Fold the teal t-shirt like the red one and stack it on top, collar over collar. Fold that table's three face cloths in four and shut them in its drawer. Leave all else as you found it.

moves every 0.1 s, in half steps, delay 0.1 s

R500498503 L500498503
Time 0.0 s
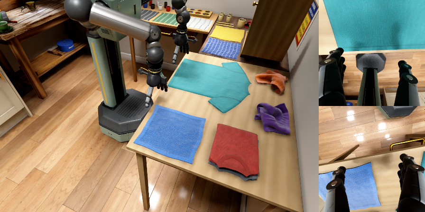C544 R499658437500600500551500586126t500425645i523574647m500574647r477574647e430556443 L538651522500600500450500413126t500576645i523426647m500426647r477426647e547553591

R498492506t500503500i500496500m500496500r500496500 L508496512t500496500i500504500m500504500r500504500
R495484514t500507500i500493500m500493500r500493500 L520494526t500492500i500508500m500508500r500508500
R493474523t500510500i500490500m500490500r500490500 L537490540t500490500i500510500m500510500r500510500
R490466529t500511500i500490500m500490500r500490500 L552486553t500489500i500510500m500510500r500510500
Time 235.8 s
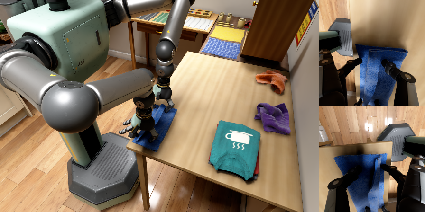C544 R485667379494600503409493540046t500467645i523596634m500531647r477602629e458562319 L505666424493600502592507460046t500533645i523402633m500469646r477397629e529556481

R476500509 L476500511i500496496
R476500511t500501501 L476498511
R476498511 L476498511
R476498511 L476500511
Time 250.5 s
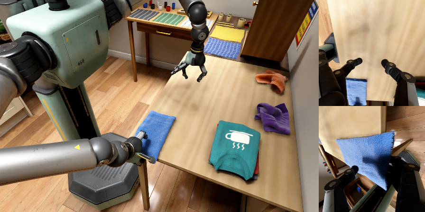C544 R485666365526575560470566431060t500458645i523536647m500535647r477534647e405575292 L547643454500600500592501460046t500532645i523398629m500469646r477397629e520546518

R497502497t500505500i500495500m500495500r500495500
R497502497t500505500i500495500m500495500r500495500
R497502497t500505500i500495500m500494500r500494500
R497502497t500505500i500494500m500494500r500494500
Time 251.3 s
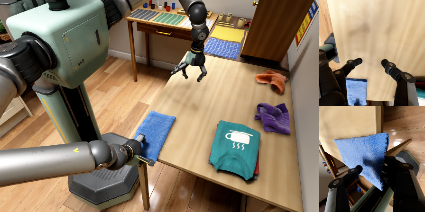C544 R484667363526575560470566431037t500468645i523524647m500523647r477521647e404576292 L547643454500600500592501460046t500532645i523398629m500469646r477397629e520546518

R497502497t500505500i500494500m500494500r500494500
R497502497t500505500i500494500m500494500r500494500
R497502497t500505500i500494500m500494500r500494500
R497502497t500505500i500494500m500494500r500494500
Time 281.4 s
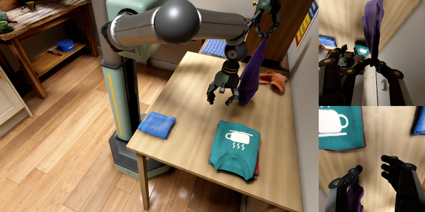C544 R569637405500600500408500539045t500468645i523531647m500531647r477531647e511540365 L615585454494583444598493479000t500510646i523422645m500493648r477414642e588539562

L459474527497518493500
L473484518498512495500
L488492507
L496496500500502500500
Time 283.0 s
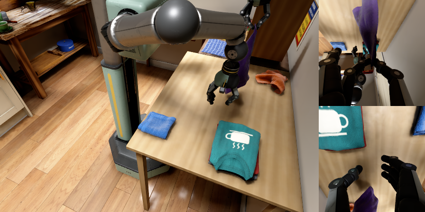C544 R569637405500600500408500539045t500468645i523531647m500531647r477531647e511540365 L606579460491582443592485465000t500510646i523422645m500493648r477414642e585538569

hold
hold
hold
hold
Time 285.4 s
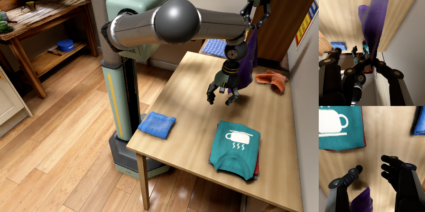C544 R569637405500600500408500539045t500468645i523531647m500531647r477531647e511540365 L607579460492582443592485465000t500510646i523422645m500493648r477414642e585538569

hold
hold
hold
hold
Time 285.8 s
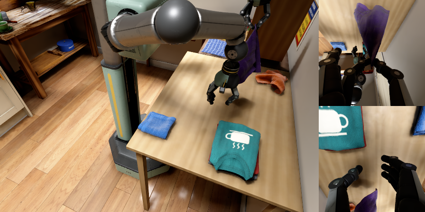C544 R569637405500600500408500539045t500468645i523531647m500531647r477531647e511540365 L607579460492582443592485465000t500510646i523422645m500493648r477414642e585538569

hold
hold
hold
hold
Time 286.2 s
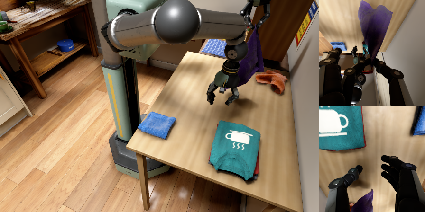C544 R569637405500600500408500539045t500468645i523531647m500531647r477531647e511540365 L607579460492582443592485465000t500510646i523422645m500493648r477414642e585538569

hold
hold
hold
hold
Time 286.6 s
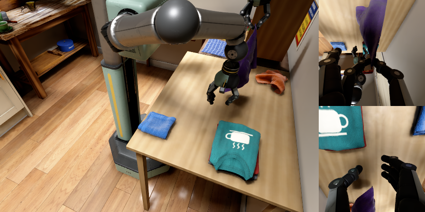C544 R569637405500600500408500539045t500468645i523531647m500531647r477531647e511540365 L607579460492582443592485465000t500510646i523422645m500493648r477414642e585538569

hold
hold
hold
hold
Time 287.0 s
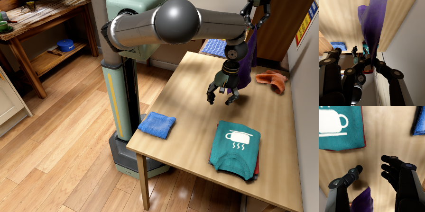C544 R569637405500600500408500539045t500468645i523531647m500531647r477531647e511540365 L607579460492582443592485465000t500510646i523422645m500493648r477414642e585538569

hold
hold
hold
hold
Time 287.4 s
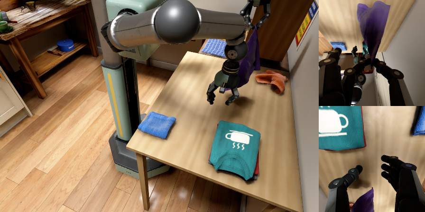C544 R569637405500600500408500539045t500468645i523531647m500531647r477531647e511540365 L607579460492582443592485465000t500510646i523422645m500493648r477414642e585538569

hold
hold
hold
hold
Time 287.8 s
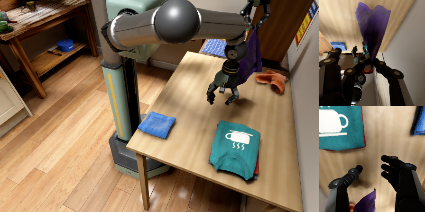C544 R569637405500600500408500539045t500468645i523531647m500531647r477531647e511540365 L607579460492582443592485465000t500510646i523422645m500493648r477414642e585538569

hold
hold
Rt500498500i500503500m500502500r500503501
Rt500488503i500520502m500511502r500520502
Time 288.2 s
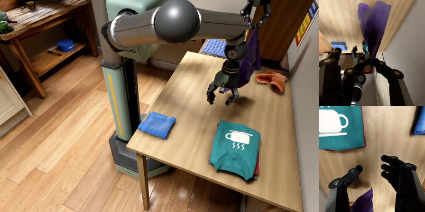C544 R569637405500600500408500539045t500468645i523531647m500531647r477531647e511540365 L607579460492582443592485465000t500510646i523422645m500493648r477414642e585538569

Rt500473504i500545498m500526503r500545498
Rt500461501i500559488m500535501r500559488
Rt500466497i500548485m500533497r500551482
Rr500524488
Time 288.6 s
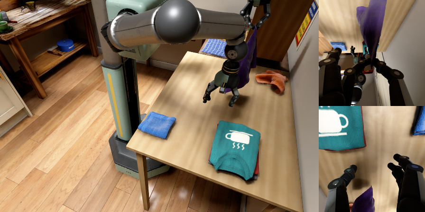C544 R569637405500600500408500539090t500446650i523570647m500554650r477570647e511540365 L607579460492582443592485465000t500510646i523422645m500493648r477414642e585538569

Ri500513491r500512491
Rt500495498i500508493m500503499r500508494
Ri500506495m500501500
hold
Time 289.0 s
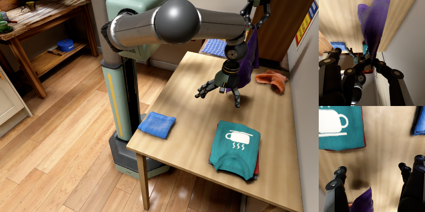C544 R569637405500600500408500539126t500426646i523599632m500573646r477599632e511540365 L607579460492582443592485465000t500510646i523422645m500493648r477414642e585538569

Rt500501500m500498500
R503498501504500498500t500505500m500495500
R508496503508500494500t500508500m500492500
R513494505514500492500t500510500m500490500
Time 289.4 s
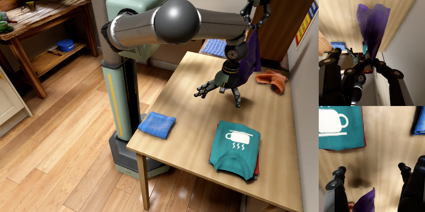C544 R569637405500600501408500539126t500426645i523603629m500571647r477602630e511540365 L607579460492582443592485465000t500510646i523422645m500493648r477414642e585538569

R518494505517500490500t500511500m500489500
R520494506519500489500t500509500m500489500
R521494508521500488500t500507500m500489500
R521494508521502488500t500506500m500489500
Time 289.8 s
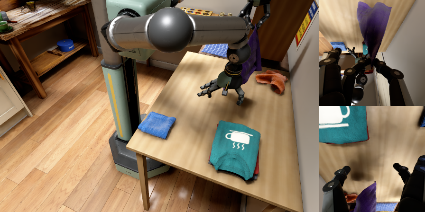C544 R573636406506599511408501539106t500437645i523603629m500560647r477601630e506543360 L606579459492582443592485465000t500510646i523422645m500493648r477414642e585538569

R521494508521502488500t500506500m500489500
R521494508521500488500t500507499m500489500
R520494506521500488500t500508499m500489500
R521494508521500488500t500508499m500495500
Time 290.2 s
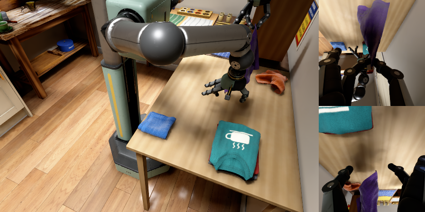C544 R579635408515595529408502540084t500445646i523603629m500546647r477601630e502549356 L606579459492582443592485465000t500510646i523422645m500493648r477414642e585538569

R521496508519500489500t500509500m500496500
R521496508518500487500t500509500m500498500
R521494508520502487500t500509500
R521494508521502488500t500502500i500499501m500491499r500500499
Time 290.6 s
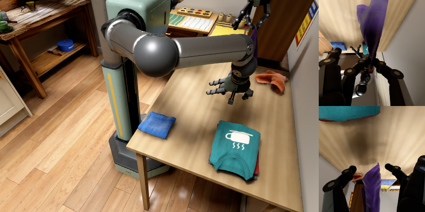C544 R584634410523588542408504540068t500454645i523603629m500539647r477601630e498554352 L606579459492582443592485465000t500510646i523422645m500493648r477414642e585538569

R521494508521500488500i500500499m500499500r500501499
R521494508521500488500t500502500
R521496508519500489500t500503500i500501499
R521496508519500489500i500504497r500504497e498524495
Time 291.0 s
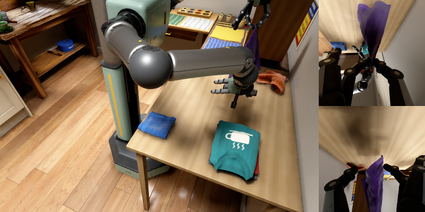C544 R589633412530578555409505541062t500457645i523600631m500536647r477600632e495561350 L606579459492582443592485465000t500510646i523422645m500493648r477414642e585538569

R521494508521500488500e498524496
R516496506517502490500i500502498r500502498
R510498507512502493500t500501500
R506496504507500495500
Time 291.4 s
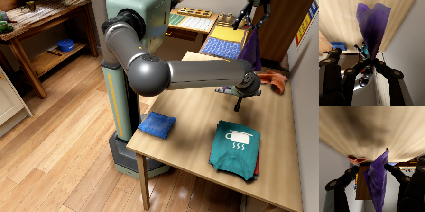C544 R594632414535567565410506542061t500459645i523603629m500538647r477603629e494566349 L606579459492582443592485465000t500510646i523422645m500493648r477414642e585538569

hold
hold
hold
hold
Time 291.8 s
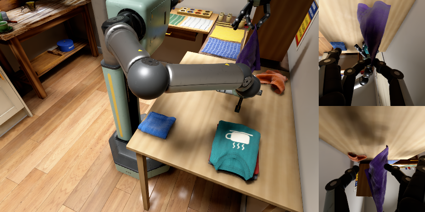C544 R595631414537564567410507543060t500460645i523603629m500538647r477603629e494567348 L606579459492582443592485465000t500510646i523422645m500493648r477414642e585538569

hold
R497500503
hold
hold
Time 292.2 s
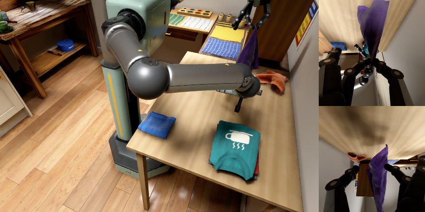C544 R595632414537564567410507543060t500460645i523603629m500538647r477603629e494567348 L606579459492582443592485465000t500510646i523422645m500493648r477414642e585538569

hold
hold
hold
hold
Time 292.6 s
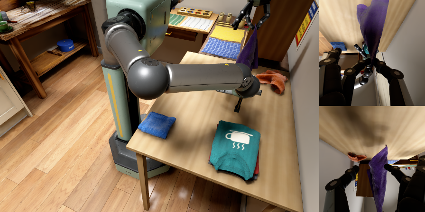C544 R595632415537564567410507543060t500460645i523603629m500538647r477603629e494567348 L606579459492582443592485465000t500510646i523422645m500493648r477414642e585538569

hold
hold
hold
hold
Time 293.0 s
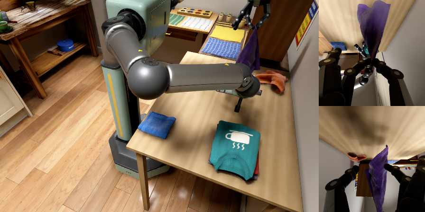C544 R595632415537564567410507543060t500460645i523603629m500538647r477603629e494567348 L606579459492582443592485465000t500510646i523422645m500493648r477414642e585538569

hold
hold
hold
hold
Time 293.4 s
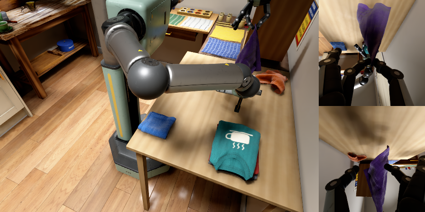C544 R595632415537564567410507543060t500460645i523603629m500538647r477603629e494567348 L606579459492582443592485465000t500510646i523422645m500493648r477414642e585538569

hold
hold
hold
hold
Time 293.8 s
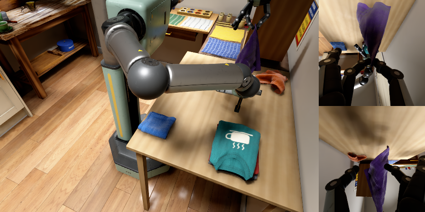C544 R595632415537564567410507543060t500460645i523603629m500538647r477603629e494567348 L606579459492582443592485465000t500510646i523422645m500493648r477414642e585538569

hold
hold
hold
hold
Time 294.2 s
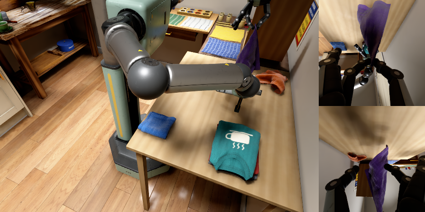C544 R595632415537564567410507543060t500460645i523603629m500538647r477603629e494567348 L606579459492582443592485465000t500510646i523422645m500493648r477414642e585538569

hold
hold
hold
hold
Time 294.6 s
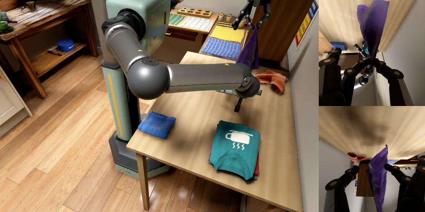C544 R595632414537564567410507543060t500460645i523603629m500538647r477603629e494567348 L606579459492582443592485465000t500510646i523422645m500493648r477414642e585538569

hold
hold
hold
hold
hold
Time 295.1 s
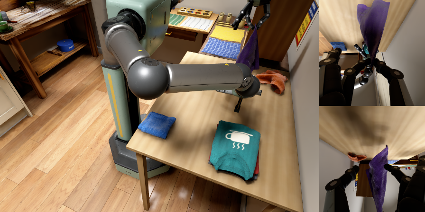C544 R595632414537564567410507543060t500460645i523603629m500538647r477603629e494567348 L606579459492582443592485465000t500510646i523422645m500493648r477414642e585538569

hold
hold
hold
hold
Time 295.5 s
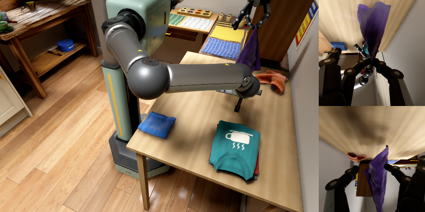C544 R595632414537564567410507543060t500460645i523603629m500538647r477603629e494567348 L606579459492582443592485465000t500510646i523422645m500493648r477414642e585538569

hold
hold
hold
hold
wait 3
